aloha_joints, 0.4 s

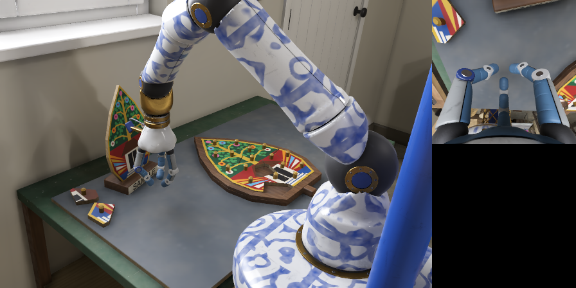R joints -25 43 -33 101 31 45 91, 532 7 94, -1 -1 -100, -41 -91 2, 23, tips 0 -19 147, 17 10 146, -17 9 147. Torso joints 509. Base. Camera -137 612 653, 56 -69 -45, -76 -65 6
[-0.444, 0.758, -0.572, 1.768, 0.534, 0.788, 1.596, 0.16, 0.000, -0.019, 0.147, 0.017, 0.010, 0.146, -0.017, 0.009, 0.147, 0.509, 0.000, 0.000, 0.000]

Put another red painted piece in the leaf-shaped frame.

[-0.560, 0.889, -0.541, 1.495, 0.522, 0.910, 1.772, 0.16, 0.000, -0.019, 0.147, 0.017, 0.009, 0.146, -0.017, 0.010, 0.147, 0.509, 0.000, 0.000, 0.000]
